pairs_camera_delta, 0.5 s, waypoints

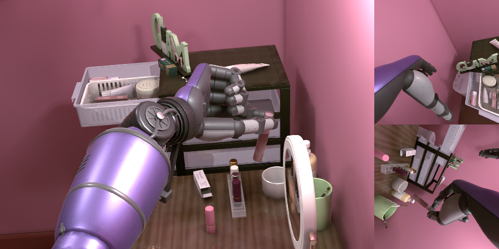R 165 -22 1246, 95 2 30, -26 -42 87, 0, tips 39 63 218, 38 104 219, 10 62 126, -16 58 117, -34 58 109. L -311 -434 1646, 9 86 50, -69 41 -59, 168, tips 26 19 216, 37 -182 218, 7 -183 219, -22 -184 213, -49 -181 180. Camera 765, -9 -86 -50

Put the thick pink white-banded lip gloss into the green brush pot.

R: position x=+85 y=+33 z=-25 rotation rx=+2.9 ry=+12.8 rz=-7.7 thumb thumb_x=+1 thumb_y=+9 thumb_z=-3 index index_x=-1 index_y=-8 index_z=-2 middle middle_x=+0 middle_y=+0 middle_z=+1 ring ring_x=+0 ring_y=+0 ring_z=+0 little little_x=+2 little_y=+0 little_z=-1 | L: position x=+0 y=+0 z=+0
